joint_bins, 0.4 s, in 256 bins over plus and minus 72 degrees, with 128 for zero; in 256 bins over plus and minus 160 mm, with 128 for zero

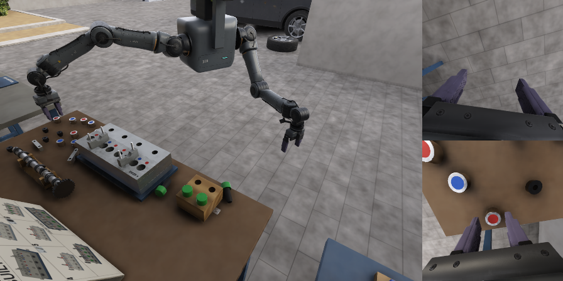R joints 15 111 -114 51 13 58 -113, -46 -893 904, 0 0 -100, 43 -90 0, 47. L joints 34 -4 -5 64 0 -98 6, 615 183 732, 0 0 -100, 0 100 0, 94. Torso joints 342. Base. Camera 1232 -703 1526, -68 40 -61, 50 86 1

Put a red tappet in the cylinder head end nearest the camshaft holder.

130 125 126 127 128 127 128 127 128 128 128 128 128 128 128 255 128 128 128 128
